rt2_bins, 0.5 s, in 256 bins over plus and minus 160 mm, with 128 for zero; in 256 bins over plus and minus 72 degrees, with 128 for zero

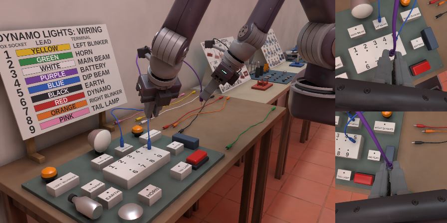R 391 139 194, 54 16 -83, 31 -95 2, 10. L 425 369 198, 48 -30 -83, -51 -86 2, 11. Base. Camera -45 954 468, 55 -77 -34, -81 -58 0

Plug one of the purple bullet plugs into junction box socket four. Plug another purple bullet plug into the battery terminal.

0 149 182 88 130 128 130 255 149 124 91 128 127 129 255 128 128 128
